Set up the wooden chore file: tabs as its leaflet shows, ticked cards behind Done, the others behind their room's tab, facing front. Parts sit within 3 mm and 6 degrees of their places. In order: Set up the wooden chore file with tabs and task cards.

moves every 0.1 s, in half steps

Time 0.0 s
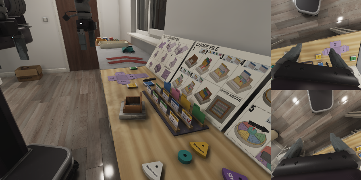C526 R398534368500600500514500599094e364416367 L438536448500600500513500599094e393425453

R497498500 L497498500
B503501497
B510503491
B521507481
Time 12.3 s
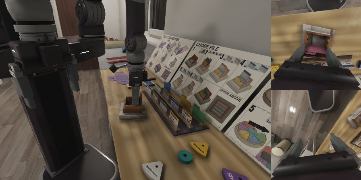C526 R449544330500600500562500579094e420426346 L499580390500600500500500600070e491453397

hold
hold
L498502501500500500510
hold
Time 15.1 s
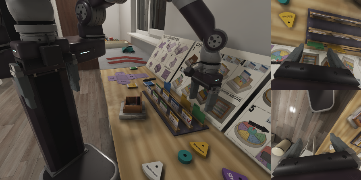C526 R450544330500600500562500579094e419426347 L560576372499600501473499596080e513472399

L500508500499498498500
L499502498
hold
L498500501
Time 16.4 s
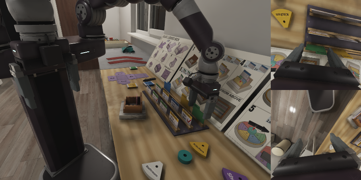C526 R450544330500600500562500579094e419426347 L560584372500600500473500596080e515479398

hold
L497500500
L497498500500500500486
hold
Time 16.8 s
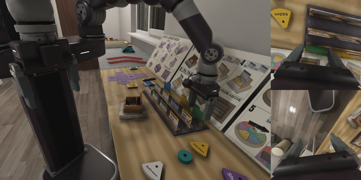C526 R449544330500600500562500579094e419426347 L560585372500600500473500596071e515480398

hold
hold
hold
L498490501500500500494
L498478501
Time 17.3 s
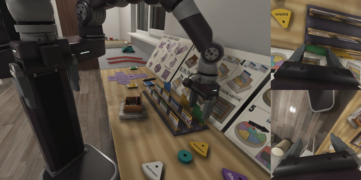C526 R450544330500600500562500579094e419426347 L560584372500600500473500596070e515480398

L498462501
L496448501
L491432502500502500500
L483420504500506500500
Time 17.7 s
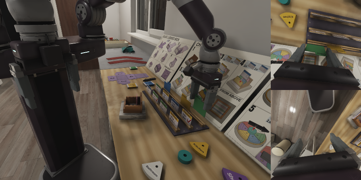C526 R450544330500600500562500579094e419426347 L559573372500600500474500596070e513471399

L459416511500510500500
L433422518501510502500
L410444524501510502500
L394468527501510502500
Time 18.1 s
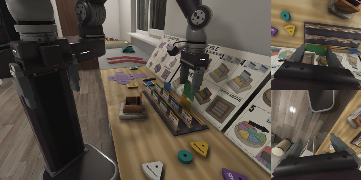C526 R449544330500600500562500579094e419426347 L545559376501600499481501598070e504453402

L388488530501512502500
L387496531501512502500
L387500531501510502500
L387500531500510503500
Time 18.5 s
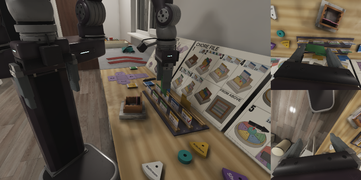C526 R449544330500600500562500579094e419426347 L522558382502600500488500599070e492442404

L387500531500510503500
L390500531501510502500
L400506528501510502500
L417514523500510503500
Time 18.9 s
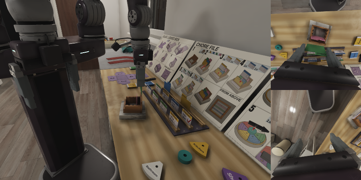C526 R449544330500600500562500579094e419426347 L501559388501600500495500600070e482437406

L445528516500508503500
L465538509
L483536504501504502500
L491528502
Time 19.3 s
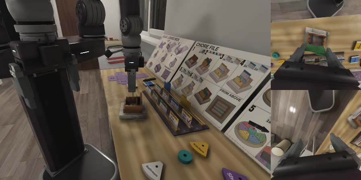C526 R450544330500600500562500579094e419426347 L495566390500600501499499600070e482440402

L496518501
L498510501
L498504501
L498502501
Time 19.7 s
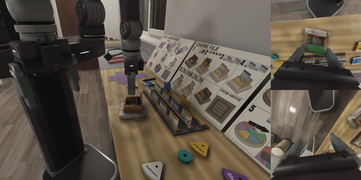C526 R449544330500600500562500579094e419426347 L494569390500600501500499600070e483443401

hold
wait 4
L500498503
hold
hold
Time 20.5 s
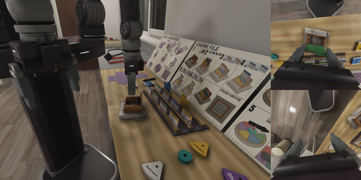C526 R449544330500600500562500579094e419426346 L495569390500600500500500600070e484443401

hold
L498506501
L500514503
L501518502
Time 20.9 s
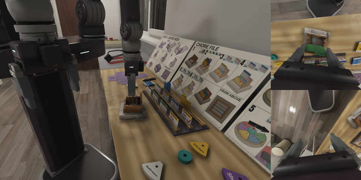C526 R449544330500600500562500579094e419426347 L495571390500600501500499600070e484444400

L501520502
L498526501
L497532500497500500500
L497532500e521530479
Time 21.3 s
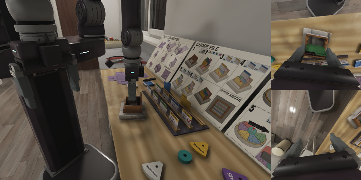C526 R449544330500600500562500579094e419426347 L495576390500600500500500600070e487449397

Re504498499 L498528501e523524478
Re500500500 L498518501500500500500e515516484
L498508501e505508493
Le500502500
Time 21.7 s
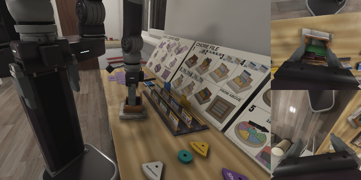C526 R450544330500600500562500579094e419426346 L495581390500600500500500600070e490453394

hold
hold
hold
L498500501499500498510
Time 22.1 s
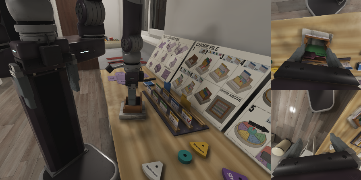C526 R449544330500600500562500579094e419426346 L495581390500600500500500600070e490453394

hold
hold
L500498500500500500500
L498492501
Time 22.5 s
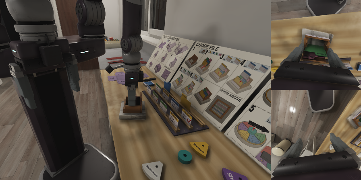C526 R449544330500600500562500579094e419426346 L495581390500600500500500600080e490453394

L498480501
L498466501
L498454501
L509454513500498500500
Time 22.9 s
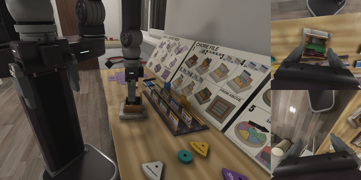C526 R449544330500600500562500579094e419426346 L495575390500600500500500600080e488447397

L527464532500494500500
L550478552500492500500
L566488568501490502500
L575496578501488502500
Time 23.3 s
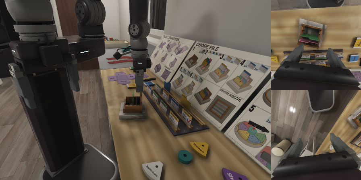C526 R449544330500600500562500579094e419426346 L504569399500600500495500600080e492443407

L576498582500486500500
L576498582502486499500
L576500582502488499500
L576500580502488499500
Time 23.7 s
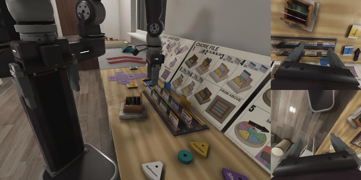C526 R449544330500600500562500579094e419426346 L520569416499600499486501599080e501444422

L575502578503486497500
L568506573503488497500
L562510566502490499500
L548516553502492499500
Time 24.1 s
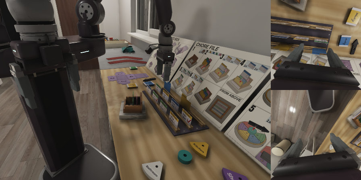C526 R450544330500600500562500579094e419426346 L535570431500600499477501597080e507448433

L537522540502492499500
L525524526502494499500
L513522515502496499500
L504516507
